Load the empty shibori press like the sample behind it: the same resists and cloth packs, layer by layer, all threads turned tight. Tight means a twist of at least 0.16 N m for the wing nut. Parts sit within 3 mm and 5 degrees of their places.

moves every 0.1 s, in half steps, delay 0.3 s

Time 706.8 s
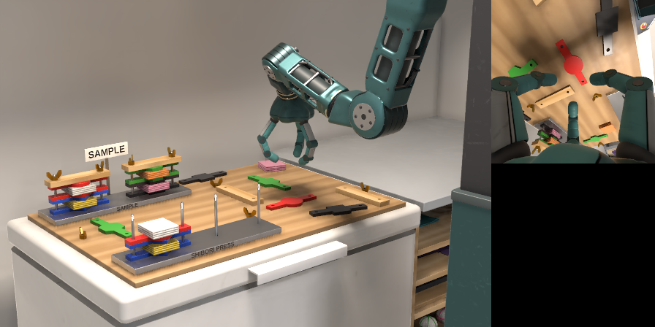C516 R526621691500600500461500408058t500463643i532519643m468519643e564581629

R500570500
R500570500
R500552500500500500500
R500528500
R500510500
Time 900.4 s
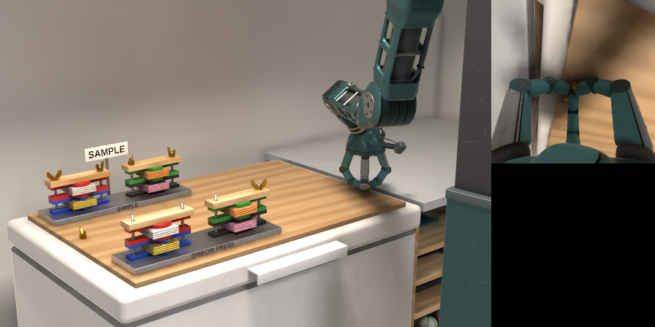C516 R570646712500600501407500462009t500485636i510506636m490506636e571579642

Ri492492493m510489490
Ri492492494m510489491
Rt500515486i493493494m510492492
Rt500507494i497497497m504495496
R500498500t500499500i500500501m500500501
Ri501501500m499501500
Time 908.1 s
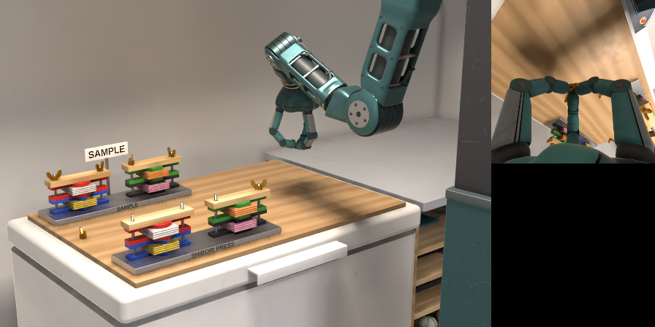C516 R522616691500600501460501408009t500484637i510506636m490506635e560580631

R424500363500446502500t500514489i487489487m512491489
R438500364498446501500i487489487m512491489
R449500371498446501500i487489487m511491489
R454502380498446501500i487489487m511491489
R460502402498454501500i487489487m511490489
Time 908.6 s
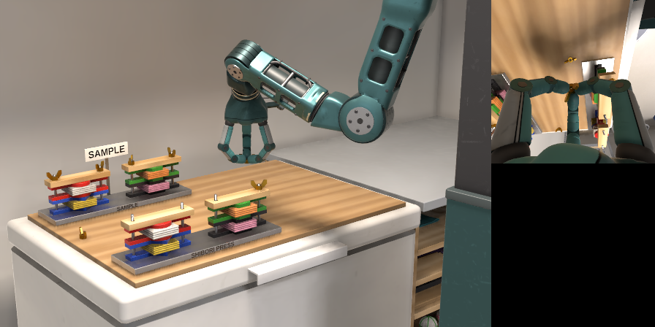C516 R499615662500600501504501400009t500484637i510506636m490506636e557581622

R466502426498464500500i487489488m511490490
R476506455500476500500i487488488m511490490
R487514478498488501500i487488488m511490490
R496520493498496501500i487488488m511490490
R498520500i487488487m511490489
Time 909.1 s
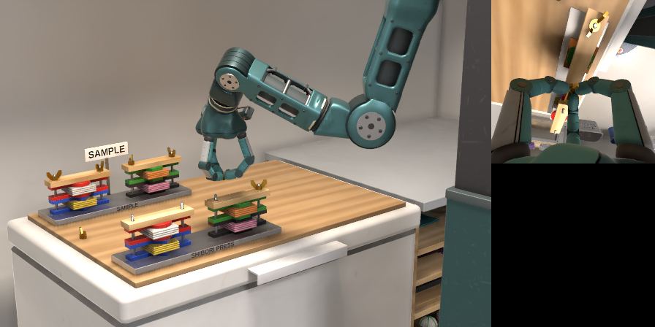C516 R487615634500600500545500411009t500484637i510506636m490506635e557581615

R500514500i488488487m511490489
Ri488488487m511490489
Ri488488487m511490490
Ri488488487m511490490
R500500502i488488487m510490490
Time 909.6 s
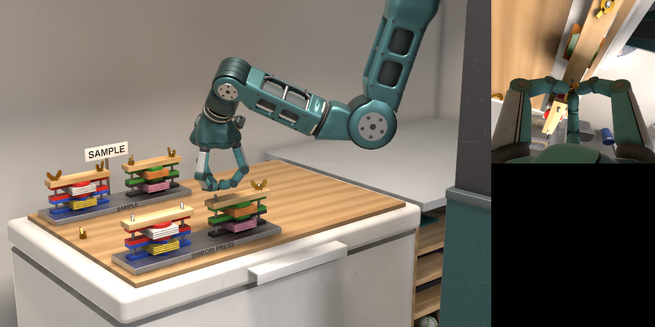C516 R486620631500600500550500413009t500484637i510506636m490506636e558581614

R500504502502498499500i488488487m510490490
R500506502503494495500i488488487m510490490
R500508502i488488487m510490490
R498510500i488488487m510490490
R500510500i488488487m510490490
R500510500i488488487m510490490
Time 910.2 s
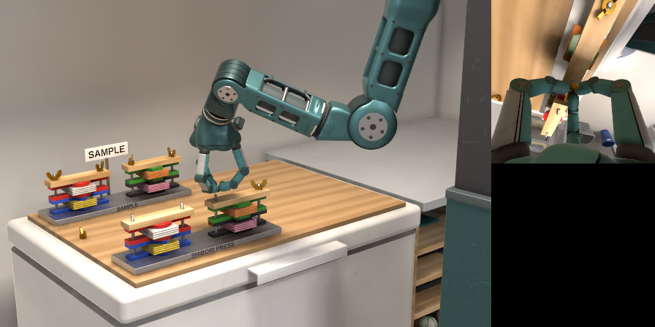C516 R486621631502600501552500415009t500484637i510506636m490506636e557581614

R502510500i488488488m510490491
R502510500i488488488m510490491
R500506500i488488488m510490491
Ri488488488m510490491
Ri488488488m510490491
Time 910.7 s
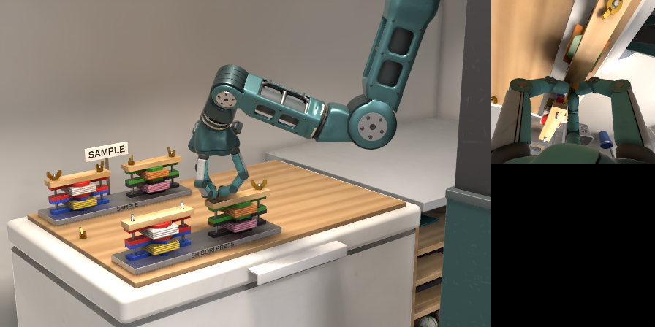C516 R485623631502600501552500415009t500484637i510506636m490506636e557581614

Ri488488488m509490491
R500502500500506500500i489488488m509490491
R500502500500530500500i489487488m509490491
R500502500500556500500i489487488m509490491
R498502500500568498500i489487488m509490491
R498502500500568498500i489487488m509490491
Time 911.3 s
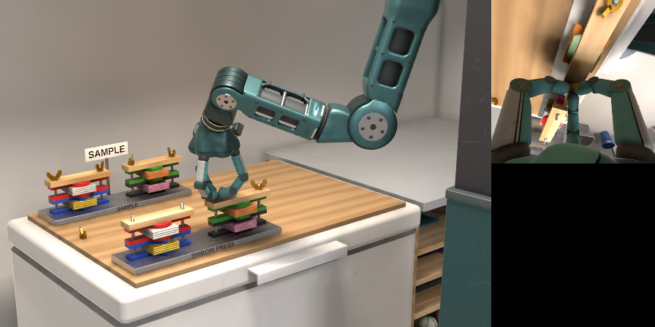C516 R485624631502600501545500411009t500484637i510506636m490506636e556581614

R500502500500544500500i489487488m509490491
Ri489487488m509490491
Ri489487488m509490491
Ri489487488m509490491
Rt500511492i491492492m507493494
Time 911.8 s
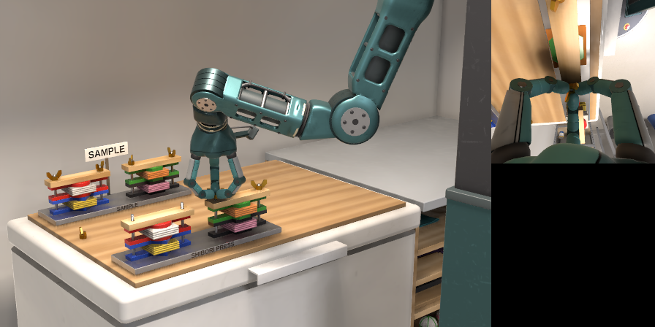C516 R485624631502600501503501400009t500484637i510506636m490506636e549579614

Rt500504497i497496497m502497498
R500500500t500499500i501500500m499500500
Rt500498500m499501500
R500496500t500498500i502501500m498501500
R502482500500500502500t500498500i502501500m497501500
R500470500499494504500t500495500i507504500m493504500
R502476499499458504500t500490500i511506500m489506500
R503490495500418502500t500490500i512507500m488507501
R507496489500398500500
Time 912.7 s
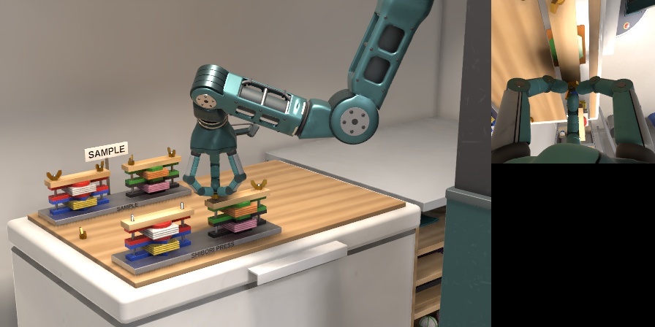C516 R485621631501600500503500400015t500481637i512507636m488507636e549579614

R510496484500394500500t500498500
R512498476500394502500
R513504472500402502500
R510518482500438500500
R504530499500480500500
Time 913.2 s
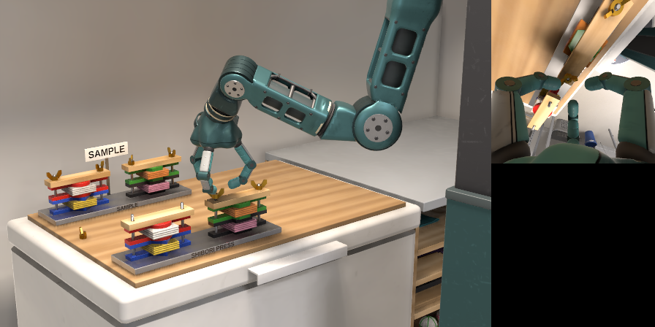C516 R487619627500600500578500438041t500471637i525514636m475514637e563583615

R496524518500520500500
R493510529500546500500
R497500528500560500500
R508500520500562500500
R517500508500560500500t500499500
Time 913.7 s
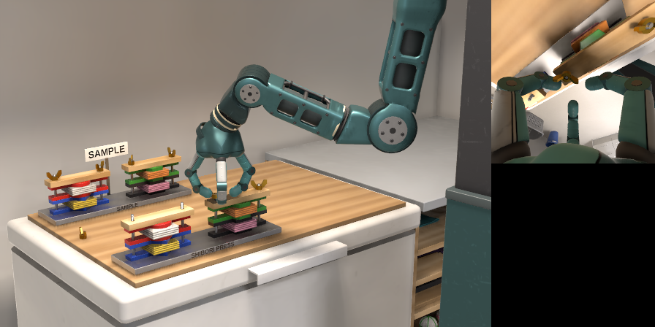C516 R487623627500600500588500452041t500472636i525515636m475514637e567583615

R520500494500560500500
R517500481500560500500
R512498476500554500500
R511484486500516500500t500502499
R509472498500472498500
